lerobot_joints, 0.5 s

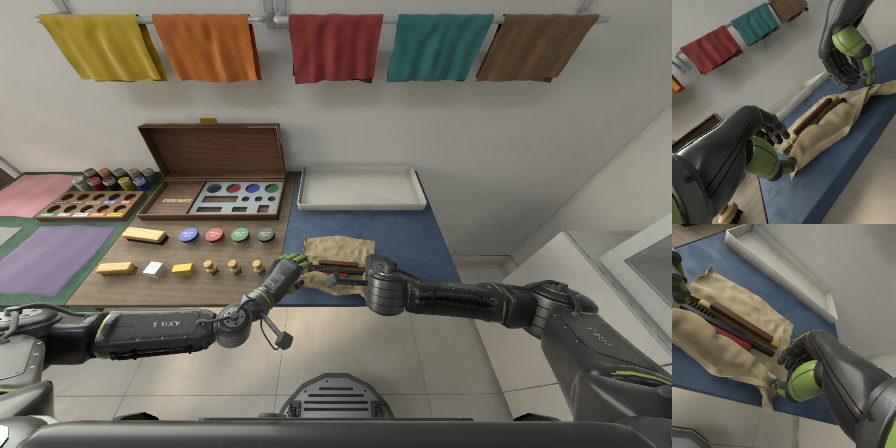R joints 46 34 -82 126 10 -99 91, 387 -91 839, 6 -1 -100, 98 -16 6, 23, tips 15 28 124, 21 66 125, 4 65 125, -13 66 122, -28 68 109. L joints 44 55 -97 123 -44 -46 101, 405 90 842, 51 -29 -81, -70 41 -59, 30, tips 15 -24 124, 21 -69 125, 4 -69 126, -13 -70 122, -28 -72 109. Torso joints 439. Base. Head 0 49. Camera 100 1 1405, 66 0 -75, 0 -100 0
{"right_j1.pos": 46.3, "right_j2.pos": 33.9, "right_j3.pos": -82.2, "right_j4.pos": 126.0, "right_j5.pos": 9.8, "right_j6.pos": -98.9, "right_j7.pos": 91.2, "right_grip.pos": 24, "right_thumb_x.pos": 14.9, "right_thumb_y.pos": 27.6, "right_thumb_z.pos": 124.4, "right_index_x.pos": 20.7, "right_index_y.pos": 65.8, "right_index_z.pos": 125.3, "right_middle_x.pos": 3.7, "right_middle_y.pos": 65.4, "right_middle_z.pos": 124.9, "right_ring_x.pos": -12.7, "right_ring_y.pos": 65.8, "right_ring_z.pos": 121.5, "right_little_x.pos": -28.0, "right_little_y.pos": 68.3, "right_little_z.pos": 109.5, "left_j1.pos": 43.8, "left_j2.pos": 54.7, "left_j3.pos": -97.1, "left_j4.pos": 123.2, "left_j5.pos": -44.0, "left_j6.pos": -46.4, "left_j7.pos": 100.5, "left_grip.pos": 31, "left_thumb_x.pos": 14.9, "left_thumb_y.pos": -24.4, "left_thumb_z.pos": 124.3, "left_index_x.pos": 21.1, "left_index_y.pos": -69.1, "left_index_z.pos": 125.1, "left_middle_x.pos": 4.0, "left_middle_y.pos": -69.0, "left_middle_z.pos": 125.5, "left_ring_x.pos": -12.6, "left_ring_y.pos": -69.5, "left_ring_z.pos": 121.7, "left_little_x.pos": -27.9, "left_little_y.pos": -71.6, "left_little_z.pos": 109.4, "t1.pos": 438.5, "forward.pos": 0.0, "left.pos": 0.0, "turn_left.pos": 0.0, "pan.pos": 0.1, "tilt.pos": 48.7}

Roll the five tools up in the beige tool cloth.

{"right_j1.pos": 44.4, "right_j2.pos": 34.1, "right_j3.pos": -83.4, "right_j4.pos": 124.3, "right_j5.pos": 7.4, "right_j6.pos": -96.7, "right_j7.pos": 91.9, "right_grip.pos": 24, "right_thumb_x.pos": 15.0, "right_thumb_y.pos": 27.9, "right_thumb_z.pos": 124.5, "right_index_x.pos": 20.7, "right_index_y.pos": 65.0, "right_index_z.pos": 125.3, "right_middle_x.pos": 3.7, "right_middle_y.pos": 65.7, "right_middle_z.pos": 124.8, "right_ring_x.pos": -12.7, "right_ring_y.pos": 65.8, "right_ring_z.pos": 121.5, "right_little_x.pos": -27.9, "right_little_y.pos": 68.1, "right_little_z.pos": 109.5, "left_j1.pos": 42.6, "left_j2.pos": 53.6, "left_j3.pos": -96.6, "left_j4.pos": 120.9, "left_j5.pos": -45.5, "left_j6.pos": -45.7, "left_j7.pos": 101.7, "left_grip.pos": 31, "left_thumb_x.pos": 14.3, "left_thumb_y.pos": -24.5, "left_thumb_z.pos": 124.4, "left_index_x.pos": 21.1, "left_index_y.pos": -69.0, "left_index_z.pos": 125.1, "left_middle_x.pos": 4.1, "left_middle_y.pos": -69.1, "left_middle_z.pos": 125.5, "left_ring_x.pos": -12.5, "left_ring_y.pos": -69.6, "left_ring_z.pos": 121.7, "left_little_x.pos": -27.8, "left_little_y.pos": -71.8, "left_little_z.pos": 109.4, "t1.pos": 438.5, "forward.pos": 0.0, "left.pos": 0.0, "turn_left.pos": 0.0, "pan.pos": 0.1, "tilt.pos": 48.7}
